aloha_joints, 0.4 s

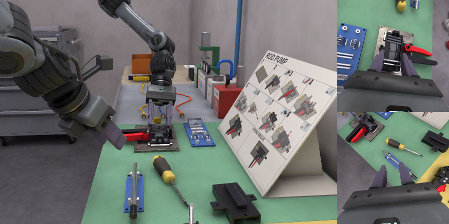R joints 52 86 -121 130 7 -14 -135, 265 -253 144, 42 49 -77, 76 -65 0, 36. L joints 44 42 -86 86 -41 6 -148, 382 94 49, -9 -64 -76, -99 1 11, 46. Torso joints 508. Base. Camera 328 -848 388, 8 95 -31, 100 -9 0
[0.772, 0.728, -1.493, 1.509, -0.722, 0.112, -2.580, 0.49, 0.914, 1.493, -2.104, 2.267, 0.124, -0.249, -2.358, 0.38, 0.508, 0.000, 0.000, 0.000]

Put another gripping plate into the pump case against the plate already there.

[0.730, 0.763, -1.499, 1.571, -0.619, 0.032, -2.646, 0.39, 0.914, 1.493, -2.104, 2.267, 0.124, -0.249, -2.358, 0.38, 0.508, 0.000, 0.000, 0.000]
